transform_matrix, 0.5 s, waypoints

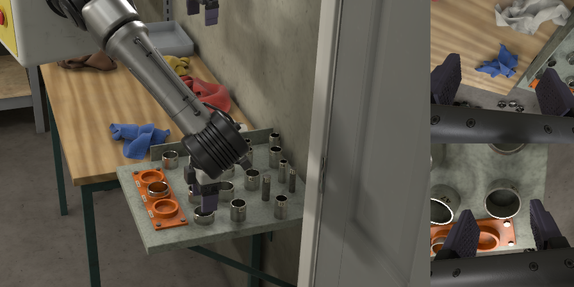R 283 -254 65, 0 1 -100, -21 -98 -1, 64. L 563 240 329, 0 0 -100, 0 -100 0, 94. Camera -450 -1513 1057, 45 74 -50, 86 -51 1
right matrix: 0.978 -0.208 -0.001 0.283 -0.208 -0.978 0.009 -0.254 -0.003 -0.008 -1.000 0.065; gripper: 0.064
left matrix: 1.000 0.001 0.000 0.563 0.001 -1.000 0.000 0.240 0.000 0.000 -1.000 0.329; gripper: 0.094

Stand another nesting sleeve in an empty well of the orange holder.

right matrix: 0.978 -0.208 -0.001 0.283 -0.208 -0.978 0.008 -0.254 -0.003 -0.008 -1.000 0.030; gripper: 0.063
left matrix: 1.000 0.001 0.000 0.563 0.001 -1.000 0.000 0.239 0.000 0.000 -1.000 0.329
